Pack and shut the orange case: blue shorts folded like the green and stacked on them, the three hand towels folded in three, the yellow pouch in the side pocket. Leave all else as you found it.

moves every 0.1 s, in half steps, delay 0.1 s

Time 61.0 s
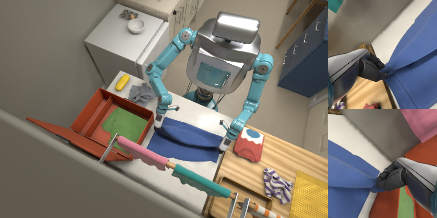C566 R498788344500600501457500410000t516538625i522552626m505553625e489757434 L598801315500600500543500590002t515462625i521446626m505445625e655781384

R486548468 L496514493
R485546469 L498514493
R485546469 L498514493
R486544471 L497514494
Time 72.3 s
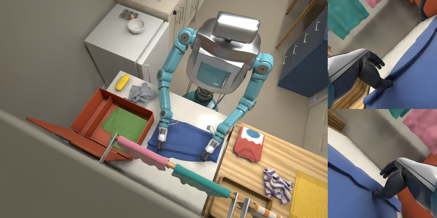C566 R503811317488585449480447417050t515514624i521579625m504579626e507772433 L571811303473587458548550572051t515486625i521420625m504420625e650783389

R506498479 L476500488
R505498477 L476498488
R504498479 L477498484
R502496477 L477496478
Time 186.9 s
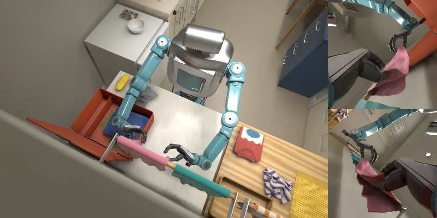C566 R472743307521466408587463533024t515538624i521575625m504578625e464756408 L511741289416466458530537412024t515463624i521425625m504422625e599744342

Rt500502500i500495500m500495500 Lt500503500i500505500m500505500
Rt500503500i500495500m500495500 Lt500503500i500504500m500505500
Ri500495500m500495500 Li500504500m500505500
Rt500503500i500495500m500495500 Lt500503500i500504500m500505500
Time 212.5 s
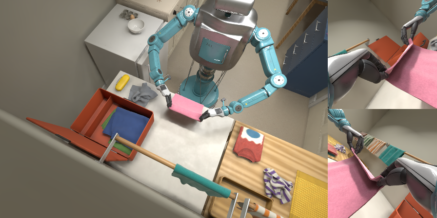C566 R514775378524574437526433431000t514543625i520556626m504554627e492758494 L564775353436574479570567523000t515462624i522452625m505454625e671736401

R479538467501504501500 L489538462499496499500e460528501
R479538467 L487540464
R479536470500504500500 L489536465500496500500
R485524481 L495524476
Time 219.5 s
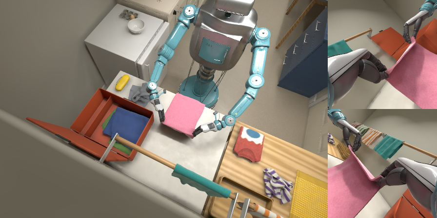C566 R503780356519574436521433429000t514543625i520556626m504554627e509752470 L554780332438574475569567528000t515462624i522453625m505454625e642739401

R500528514 L513528509
R502530516 L513530509500500500500
R500528514500500500500 L512530508
R500530514 L512530508500500500500
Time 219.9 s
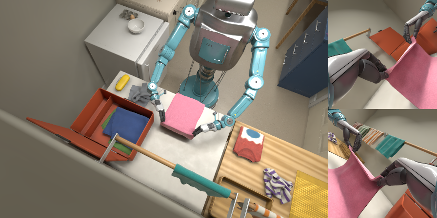C566 R504786359520574436522433429000t514543625i520556626m504554627e509756472 L555785334437574475568568527000t515462624i522452625m505454625e645743402

R503528514 L513530509
R505528515499500499500e496518519 L515530511499500501500
R505524521497500500500e492524526 L516526515
R507524528e491530536 L518524522
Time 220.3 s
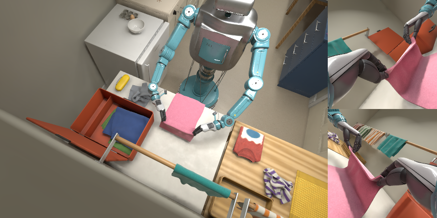C566 R506791362521573435522432430000t514543625i520556626m504554627e509761476 L557791337436573475568568526000t515462624i522453625m505454625e648747403

R510522531497500500500e493532540 L521520525499500501500
R511522532e494530538 L522520526
R510522531499500499500 L521524528499500501500
R508520532 L519522526
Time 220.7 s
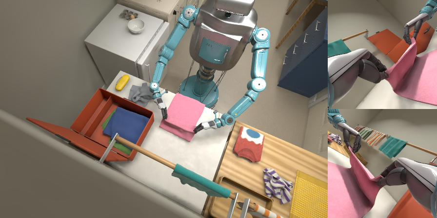C566 R509795368521572434522431432000t514543625i520556626m504554627e508767483 L559795343435572475567569525000t515462624i522453625m505454625e655751405

R508520532499500499500 L521522528500500503500
R511520532497500500500 L519520526
R511522529 L521524525
R509522528 L519524523
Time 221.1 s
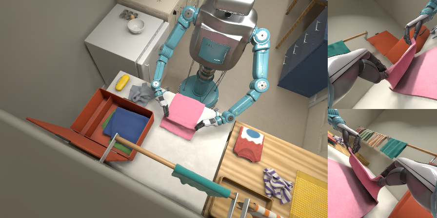C566 R512799374522571433522429433000t514543625i520556626m504554627e508772490 L562799349434571475566571525000t515462624i522453625m505454625e661756407

R508522527500500500500 L518524522499500501500
R508522527 L518524522
R508522527499500499500 L518524522
R508524527 L518524522500498500500
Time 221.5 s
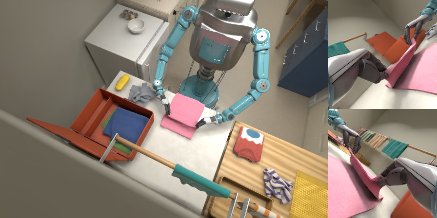C566 R514804379523570433523429433000t514543625i520556626m504554627e509776496 L565804354433570475566571524000t515462624i522453625m505454625e665760411

R508524527 L518524522
R507522525499502501500 L516522521
R503512517 L513514512500498500500
L509506503
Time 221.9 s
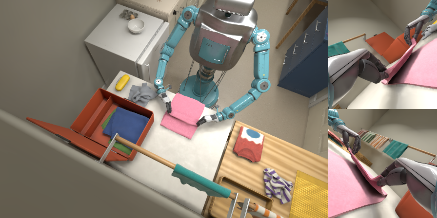C566 R516808384523570432522428434000t514543625i520556626m504554627e511779500 L567808359433570475565572524000t515462624i522453625m505454625e669763414

R496502502
hold
hold
R494502495504500501500 L503504491501500496500
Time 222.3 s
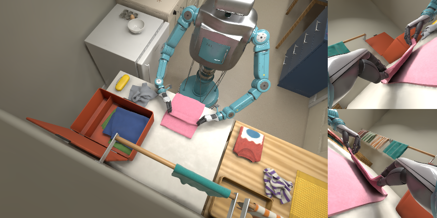C566 R517808385523569432522428434000t514543625i520556626m504554627e511779501 L567808360433569475565572524000t515462624i522453625m505454625e669764414

R493504490507500501500 L500504486501500493500
R491504492506502503500 L501504487503498494500
R494502497
hold
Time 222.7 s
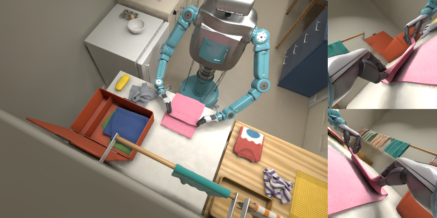C566 R516809383522572434523430432000t514543625i520556626m504554627e510777499 L567808358435572476567570525000t515462624i522453625m505454625e667762412

hold
hold
Rt504530487i500481492m501490494 Lt503477490i497516492m500506496
R494500503t502509496i501496497m500502498 Lt501493497i499500499m499491500
R494500503503502500500t501486500i501512499m500514499 L507500498500500497500t500513501i500480501m500478501
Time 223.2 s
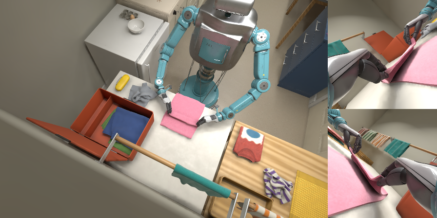C566 R516809383522572434523430432000t515543625i521556626m504555627e510777499 L567808358435572476567570525000t515462624i522452625m503453625e667762412

R494500503t500479500i500513499m500517499 L507500498t500520501i500476501m500475502
R497498503501500501500t502479499i500519500m500517499 Lt501521501i499478500m501483500
Rt500483498i500512500 L503500500t500512500i499486499m501489499
R501500501501500501500t500492499i500505500m500504499 L503498500501498499500t500503500i499495499
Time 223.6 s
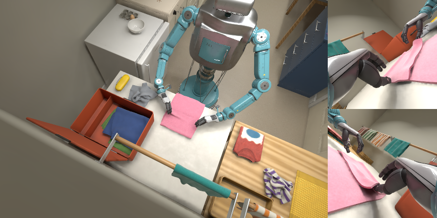C566 R515808384521573435523431431036t516523625i521574625m504574625e509777500 L568808358436572476568569525039t515481624i521426626m504429626e668761412

R500500503503500500500t499496500m500501500 L506498503i500499500m500497500
R496496516e481494518 L514498508
R493496531 L527498515
R491498538 L536498517500500497500
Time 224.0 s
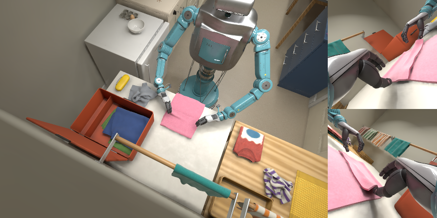C566 R514808387521574436523432430041t515519624i521574625m504575625e506776503 L571808360436573475568568526040t515481625i521425626m504426626e673761413

R491496538 L536496517
R490496537501500501500 L533498517
R490498537 L533498517
R491498538 L536498517501502499500
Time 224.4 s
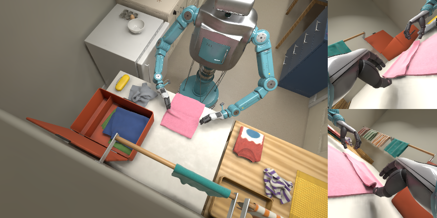C566 R513807395521574436524433430041t515519625i521574625m504575625e502776512 L578807363437574475569567526040t515481625i521425626m504426626e681761415

R494494538501500499500 L535494519501500499500
R508484541501506499500 L525486535500494500500
R524474544501510501500 L517474549500490500500
R533468541499512501500 L514470552500488500500
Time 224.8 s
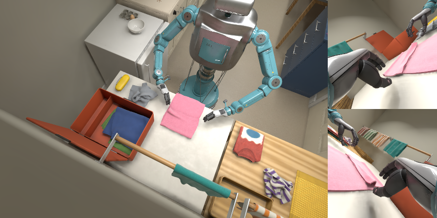C566 R514805404518575436521434428041t515519625i521574625m504575625e497772521 L584804370439574474569567529040t515481625i521425626m504426626e690762421

R530470536497510500500e424414514 L513472545500488500500
R528472534499510499500e431412501 L511476541500490500500
R527472542501512499500e449426505 L511472546500488500500
R533472547501514499500e468446511 L515468555500486500500e514546579
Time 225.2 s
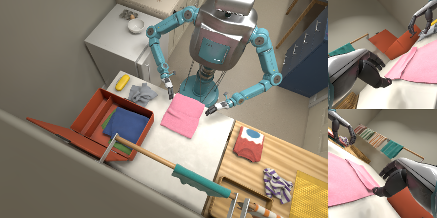C566 R520798412513574434515433427041t515519625i521574625m504575625e483756524 L587799379441575469566567535040t515481625i521425626m504426626e695769433

R534468548500514500500e479460513 L516466559499486501500
R530472544500512500500 L514472549499488501500
R518484525 L508484527500492500500
R506496508501502501500
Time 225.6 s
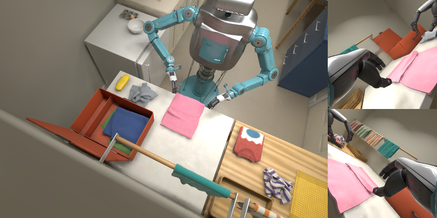C566 R525793420507574433508433426041t515519625i521574625m504575625e480750526 L590793389444574463563567540040t515481625i521425626m504426626e697776447

L499500501
hold
hold
hold
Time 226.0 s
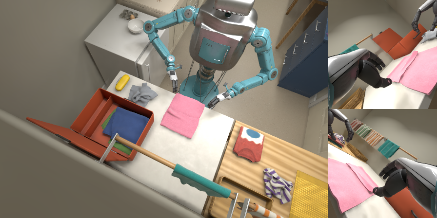C566 R525793420507575434509433426041t515519625i521574625m504575625e480750526 L590793389444574464563567540040t515481625i521425626m504426626e697776447

R500498497
hold
hold
R501500499
hold
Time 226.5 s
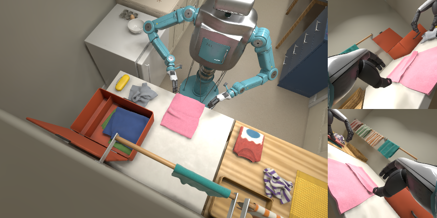C566 R525793420507575434509433426041t515519625i521574625m504575625e480750526 L590793389444574464563567540040t515481625i521425626m504426626e697776447

hold
R509522505499504499500t500499500i500501500m500501500 L495522511499496501500
R516542509499506499500t500497500i500503500m500503500 L488544522499492501500t500503500i500497500m500497500
R522554512497508500500 L485554527499492501500
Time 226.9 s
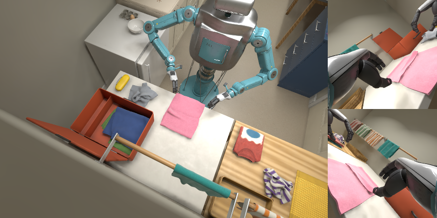C566 R527796420506574433507433426042t515519625i521575625m504575625e482753526 L589796390444574462562567541040t515481625i521425626m504426626e694780453

R520554511497508500500t500498500 L485552527499492501500
R522554512497510500500 L487554526499492501500
R522552512497510500500 L485554527499492501500
R522554512497508500500 L487552529497490503500
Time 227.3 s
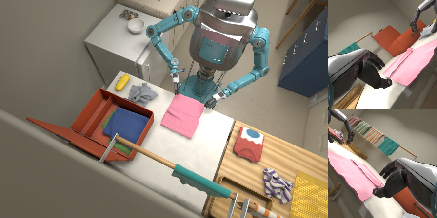C566 R531806423502573432502432427046t515516625i521577625m504578625e487762526 L586807396446573459559568543046t515483625i521423626m504423626e687786465

R519552509497508500500 L487550526497492503500
R511540505 L492540517499494501500
R504526501 L497528506
R500520500 L500520500
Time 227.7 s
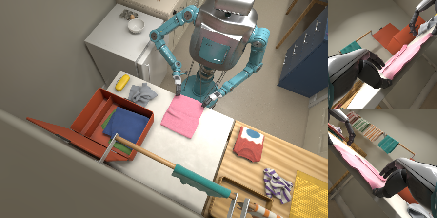C566 R534816424499572430499430428046t515516624i521577625m504578625e492767525 L584816400447572455555570545046t515483625i521423626m504423626e680789475

R500518500 L499518499
R500520500500500500500 L499516499499500501500
R500518500 L500518500
R500518500497500500500 L501518499
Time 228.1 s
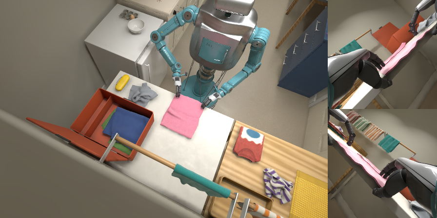C566 R534820424499572430499430428046t515516625i521577625m504578625e493769525 L584820400446571454555570545046t515483625i521423626m504423626e679789475

R500518500 L500518500499500501500
R500514503494500500500 L500512500496500507500
R502508504489502500500 L502508504493500510500
R503506506484502499500 L503508506490500510500
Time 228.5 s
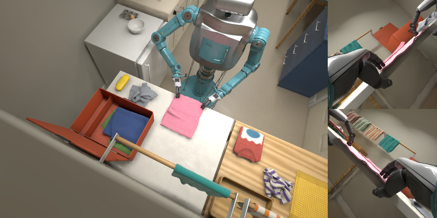C566 R534822424499569428499428431047t515516625i521577625m504578625e495771525 L584822400444568453552573544046t515483625i521422626m504422626e677790476

R503506506483500501500m500499500 L502506507490500510500i500501500
R503506506484500502500 L502506507490498510500
R503504506486502500500m501499500 L503506506489498512500i500502500
R504504504484502499500 L503506506491500513500m500502499
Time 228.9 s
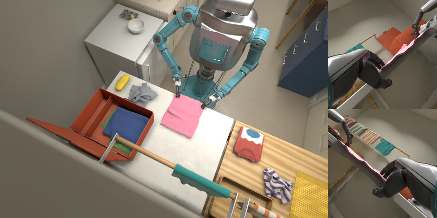C566 R534823425498560420499420440047t515516624i521578625m504578625e498774525 L584823401439560448546580538047t515484625i521422626m504422626e674790480

R503506506484500499500m501499500 L502506504492500512500i500502499
R504506504486500500500m500499500 L500506506490498510500
R502506504486500500500 L500506506490498510500i500502500
L502504504493500507500i500502500
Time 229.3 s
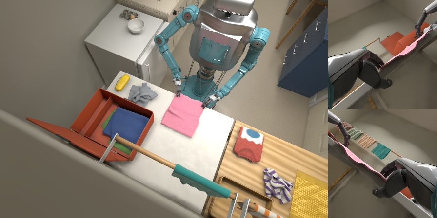C566 R535824426498551414499414449047t515516625i521578625m505578625e501776523 L584824402435551443539586533046t515484625i521422625m504422625e671791481

R501502501
Rm499499500 Lm500502500
Li500503500
hold
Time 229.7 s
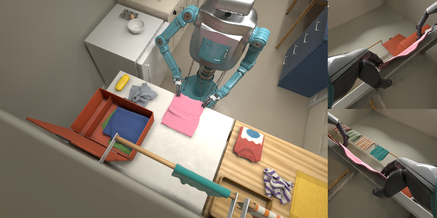C566 R535824426498549413499413451047t515516624i521578626m504578626e502777523 L584824402434548442537588531046t515484625i521423625m504423625e671791480

hold
hold
Ri500499501
Li501502500
Ri500498500m501499499
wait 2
R499500501t500503500i500495500m500497500 L500500500t500497500i500504500m500503500
R500496503t500505500i500494500m500496501 L500498503t500495500i499506500m500505500
Rt500505500 L500496503t500495500
R501496501t500505500i500493500m500495500 L500496503t500495500i500506500m500505500
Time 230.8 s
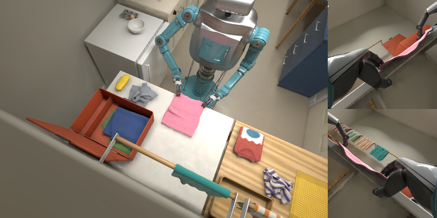C566 R535823426498549413499413451041t515519625i521575626m504575626e501776524 L585823402434548442537588531041t515481625i521425626m504425625e671791481

R501496501t500504500i500493500m500494500 L501496501t500495500i500507500m500505500
R501494501t500504500i500493500m500494500 L500496503i500507500m500505500
R501496501t500504500i500491499m500494500 L500496503t500495500i500508500m500506500
R501496501t500505500i500491499m500493499 L500496503t500495500i500508499m500506500
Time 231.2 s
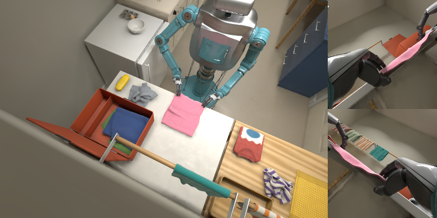C566 R535822427498549413499413451031t515524625i521570626m504570626e501776524 L585822403434548442537588531031t515476625i521430626m504429626e672790481

R501496501t500505500i500492499m500493499 L501496501t500495500i500509499m500506500
R500496503t500505499i500492499m500494499 L501496501t500495500i500509499m500507499
R502496504t500505500i500493500m500494500 L501496501t500495500i500508499m500507499
R500496503t500504500i500493500m500494500 L500496503t500495500i500508499m500507499
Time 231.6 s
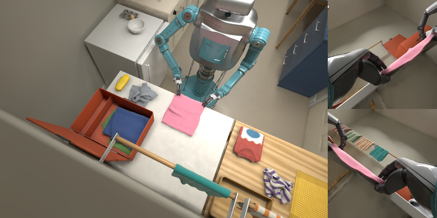C566 R536821427498549413499413451019t515529624i521563626m504564626e500775525 L585821403434548442537588531019t515470625i522436626m504435626e673790482

R501496501t500503500i500493499m500494499 L500498503t500495499i499508499m500506499
R501496501t500504500i500491499m500493499 L502498504t500495500m500506500
R501496501t500505500i500492499m500493499 L501496501t500495500i500507500m500506500
R500496503i500493499 L501496501i500507499m500506499
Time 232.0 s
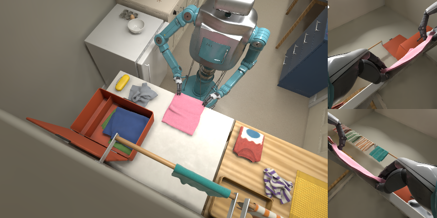C566 R536820427498549413499413451009t516534624i522556626m504559626e500775526 L585820404434548443537588531008t516464624i521442626m504440626e673790483

R500496503t500505500i500493499m500494499 L501496501t499495500i500508499m500508499
R501496501t500506500i499494499m500493499 L501496501t499494500i500509498m500508499
Rt500507499i499494498m500493499 Lt499493499
Rt499503499m500493499 Lt500491497i499508497m501505497
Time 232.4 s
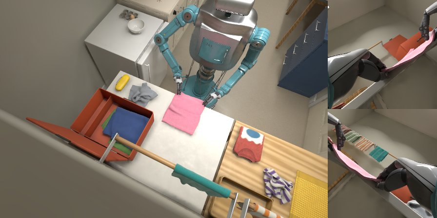C566 R536819428498549413499413451003t516535626i522552626m504555627e499775526 L585819404434548443537588531003t515463626i522446627m504445627e674790483

Rt500511497i499494498m500495498 Lt501479492i497515494m501509495
Rt502523492i498487495m500492495 Lt503468486i497522490m501513493
Rt503534486i498481491m501489493 Lt504465484i497525489m501513494
Rt504536484i498478489m501487493
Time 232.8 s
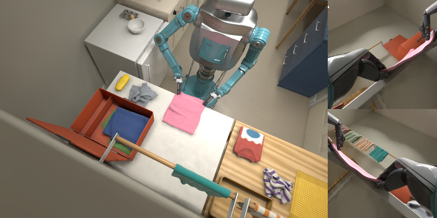C566 R536819428498549413499413451002t515536626i520550625m503554627e500775526 L585819404434548443537588531000t514462625i520446627m504448625e674790483

hold
hold
hold
hold
Re510508515
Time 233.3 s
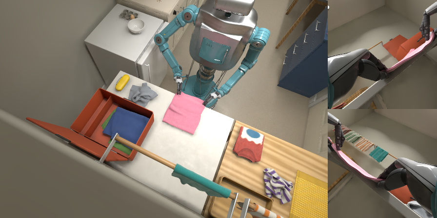C566 R536819428498549413499413451000t515537625i521551626m503554626e499775526 L585819404434548442537588531000t515462626i522447626m506449626e674790483

Re524518530
Re533522541
Re538524541
Re541522538
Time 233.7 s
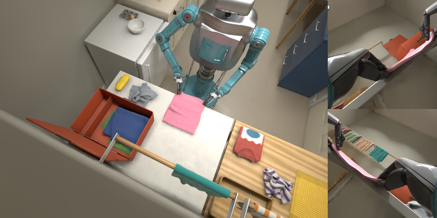C566 R536819428498549413499413451000t515537625i521551626m503554626e505779533 L585819404434548443537588531000t515462626i522447626m506449626e674790483

Re544522535
Re546520532
Re548520531
Re549518527
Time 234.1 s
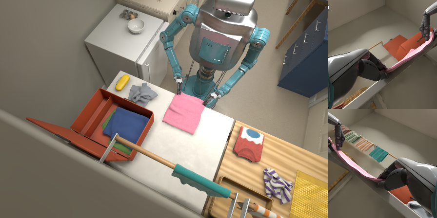C566 R536819428498549413499413451000t515537625i521551626m503554626e514783540 L585819404434548443537588531000t515462626i522447626m506449626e674790483

R499502501500502500500e549518524
Re550516520
Re550514517
Re547512514
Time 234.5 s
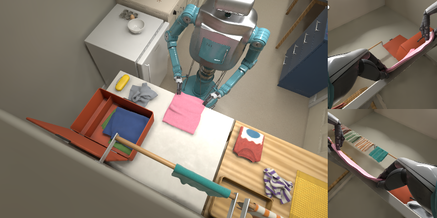C566 R536818428497548413499412452000t515537625i521551626m503554626e524786544 L585819404434548443537588531000t515462626i522447626m506449626e674790483

Re546512510
R500500503504500498500e540506516 L501498501504500498500
R503488511512500493500e531498529 L505486510514500494500
R506476520521500489500 L509474517521500489500
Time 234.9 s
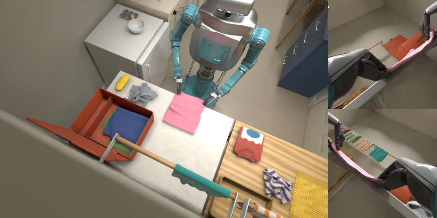C566 R537818428498550414498414450000t515537625i521551626m503553626e532787548 L585818404434550444538587533000t515462626i522448626m506449625e676789484

R508466521524500489500 L509466520522500488500
R509466520524500489500 L509466520524500489500
R509466520521502489500 L509468520522500491500
R509466520521502489500 L511466518522500491500
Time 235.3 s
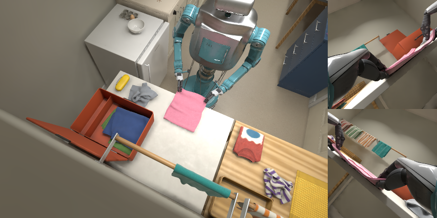C566 R539812433503564423492424436000t516538625i521551626m503551625e538785556 L587812409439564453544577547000t515463626i522448626m506450625e683787487

R509466517524500489500 L509466517524500489500
R508466515524500489500 L508464515524500489500
R506464514524500489500 L506464517524500489500
R508464515522500488500e528502496 L506466517522500488500
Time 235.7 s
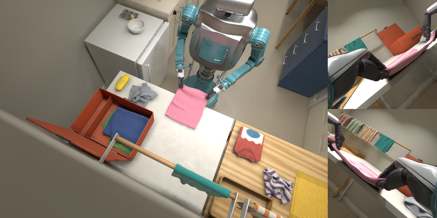C566 R541806437508575435486436425000t516538625i521551626m503550625e548785557 L589806413444575465549564558000t515463626i522448626m506450625e687785486

R506466517522500488500e510504493 L508466515522500488500
R502468510524500489500e491508483 L503466508522500488500
R497470494522500491500e473516464 L497470494522500491500
R492474482521500489500e457518449 L492474482522500491500
